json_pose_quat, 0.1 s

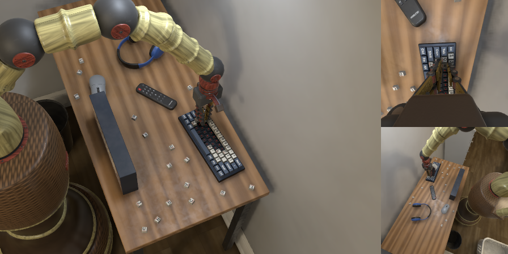R 688 151 52, 0 0 -100, 93 38 0, 15. Base. Camera 456 -691 1401, 11 51 -85, 99 -13 5
{"arm": {"position": [0.688, 0.151, 0.052], "rotation": [0.001, -0.558, -0.830, 0.001], "gripper": 0.015}, "base": [0.000, 0.000, 0.000]}

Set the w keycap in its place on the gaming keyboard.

{"arm": {"gripper": 0.020}}
